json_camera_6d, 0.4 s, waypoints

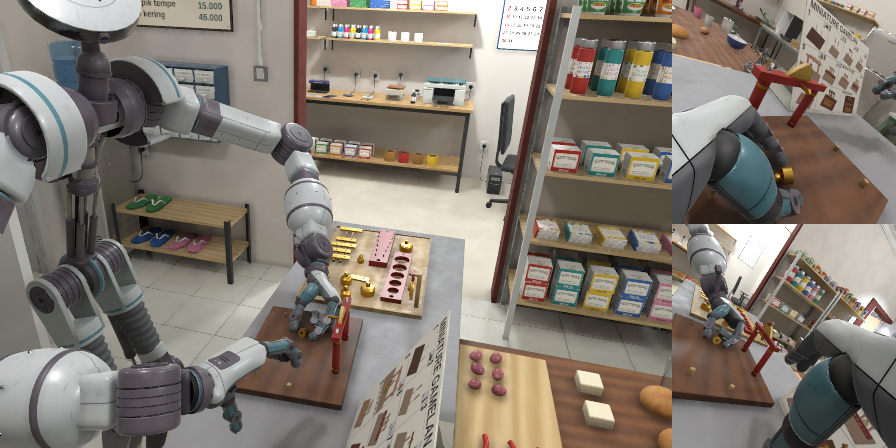R -130 293 866, 30 66 69, 60 -69 41, 119, tips 21 -14 152, 30 130 154, 6 130 154. L -75 258 1195, -48 74 -46, -84 -25 48, 20, tips 23 -29 153, 23 -86 154, 8 -54 93. Base. Camera 1620, 4 -91 -41
{"right": {"position": [-0.130, 0.293, 0.866], "rotation": [-0.746, -0.289, 0.600, 0.596, -0.692, 0.408], "gripper": 0.119, "thumb": [0.021, -0.014, 0.152], "index": [0.030, 0.130, 0.154], "middle": [0.006, 0.130, 0.154]}, "left": {"position": [-0.075, 0.258, 1.195], "rotation": [-0.237, -0.620, -0.748, -0.843, -0.251, 0.476], "gripper": 0.020, "thumb": [0.023, -0.029, 0.153], "index": [0.023, -0.086, 0.154], "middle": [0.008, -0.054, 0.093]}, "base": [0.000, 0.000, 0.000]}

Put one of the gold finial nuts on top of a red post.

{"right": {"position": [-0.130, 0.293, 0.866], "rotation": [-0.746, -0.289, 0.600, 0.596, -0.692, 0.408], "gripper": 0.119, "thumb": [0.021, -0.014, 0.152], "index": [0.030, 0.130, 0.154], "middle": [0.006, 0.130, 0.155]}, "left": {"position": [-0.076, 0.259, 1.195], "rotation": [-0.238, -0.618, -0.749, -0.844, -0.250, 0.475], "gripper": 0.014, "thumb": [0.021, -0.034, 0.153], "index": [0.023, -0.082, 0.154], "middle": [0.008, -0.055, 0.093]}, "base": [0.000, 0.000, 0.000]}
